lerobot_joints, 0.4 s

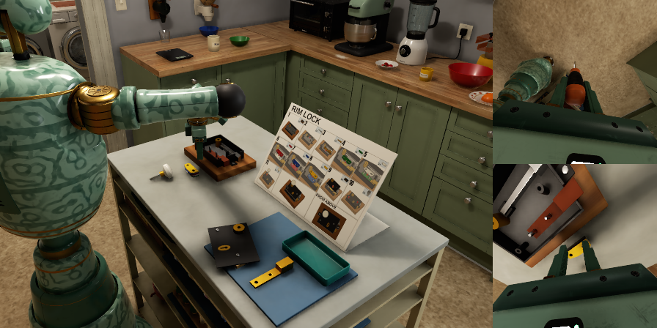R joints 99 59 -113 113 -120 84 -92, 414 -287 77, 0 1 -100, -84 -54 0, 28. L joints -23 104 35 92 143 -117 144, 402 515 274, 0 -1 -100, 100 8 0, 28. Torso joints 388. Base. Camera -669 -955 797, 78 35 -52, 41 -91 0
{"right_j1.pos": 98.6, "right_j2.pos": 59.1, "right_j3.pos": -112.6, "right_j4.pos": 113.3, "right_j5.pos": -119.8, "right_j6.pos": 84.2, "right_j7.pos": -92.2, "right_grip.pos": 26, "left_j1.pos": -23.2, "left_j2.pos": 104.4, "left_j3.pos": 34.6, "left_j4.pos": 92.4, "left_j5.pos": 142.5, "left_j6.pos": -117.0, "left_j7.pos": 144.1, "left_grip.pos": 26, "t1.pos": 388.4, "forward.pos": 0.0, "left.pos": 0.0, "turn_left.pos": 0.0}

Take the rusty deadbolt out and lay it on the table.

{"right_j1.pos": 97.0, "right_j2.pos": 62.1, "right_j3.pos": -107.5, "right_j4.pos": 104.1, "right_j5.pos": -118.7, "right_j6.pos": 88.7, "right_j7.pos": -64.7, "right_grip.pos": 26, "left_j1.pos": -23.2, "left_j2.pos": 104.5, "left_j3.pos": 34.6, "left_j4.pos": 92.3, "left_j5.pos": 142.6, "left_j6.pos": -117.0, "left_j7.pos": 144.1, "left_grip.pos": 0, "t1.pos": 388.4, "forward.pos": 0.0, "left.pos": 0.0, "turn_left.pos": 0.0}
